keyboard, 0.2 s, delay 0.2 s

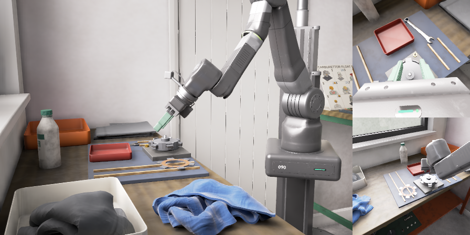R -55 210 1121, -64 75 17, 25 -1 97, 42. Camera 312, 0 16 99, 100 1 0

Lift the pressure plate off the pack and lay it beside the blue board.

> d4 r1 s3 j1
